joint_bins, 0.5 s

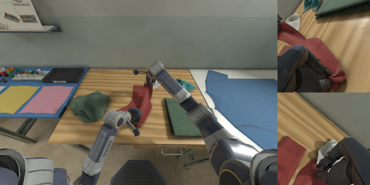R joints 12 59 -54 70 23 -79 40, 643 -70 217, 0 0 -100, 100 -1 0, 0, tips 14 37 124, 21 49 125, 5 49 124, -12 47 122, -28 49 109. L joints -65 1 40 115 10 -76 -14, 387 11 136, 4 -4 -100, -76 65 -6, 0, tips 14 -33 125, 21 -49 125, 3 -47 126, -13 -47 122, -27 -49 110. Torso joints 528. Base. Head 0 49. Camera 111 0 727, 66 0 -75, 0 -100 0

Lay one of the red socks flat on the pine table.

127 130 129 129 128 126 128 0 128 128 128 128 128 128 128 128 128 128 128 128 128 128 128 145 157 135 140 139 83 87 0 128 128 128 128 128 128 128 128 128 128 128 128 128 128 128 128 128 128 128 128 128
